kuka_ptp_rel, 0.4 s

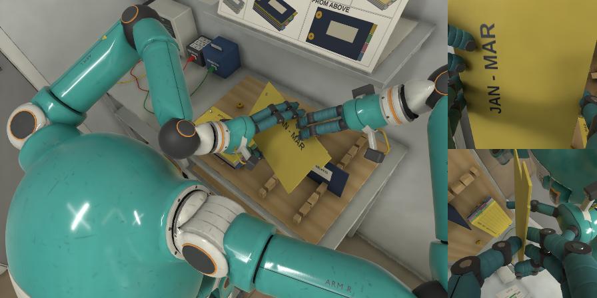R joints 5 91 47 109 -29 95 83, 315 -302 327, -14 79 -60, -65 38 66, 1, tips 0 -9 145, 12 9 146, -12 9 146. L joints 139 9 -73 118 -129 94 -78, 318 -238 280, 69 -47 -55, -41 37 -84, 126, tips 0 71 146, 12 -73 146, -12 -72 146. Torso joints 398. Base. Camera -37 -397 786, 44 40 -81, 49 -86 -16

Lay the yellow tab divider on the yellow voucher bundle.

R: GRIP(19.5)
R: SET_thumb({thumb_x 0.0, thumb_y -9.7, thumb_z 0.5})
R: SET_index({index_x 0.0, index_y 6.2, index_z 0.4})
R: SET_middle({middle_x 0.0, middle_y 6.0, middle_z 0.3})
L: GRIP(112.1)
L: SET_thumb({thumb_x 0.0, thumb_y 2.0, thumb_z -0.3})
L: SET_index({index_x 0.0, index_y -3.1, index_z -0.8})
L: SET_middle({middle_x 0.0, middle_y -2.5, middle_z 0.0})
